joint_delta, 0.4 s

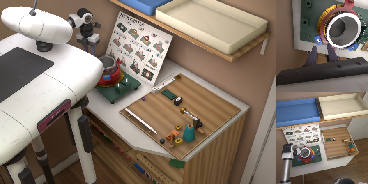R joints -87 102 78 107 74 98 -33, 633 242 191, 0 0 -100, 18 -98 0, 31. Torso joints 570. Base. Camera -428 -785 1179, 62 42 -66, 55 -84 -2

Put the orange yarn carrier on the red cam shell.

R531499455610463508522504 T501
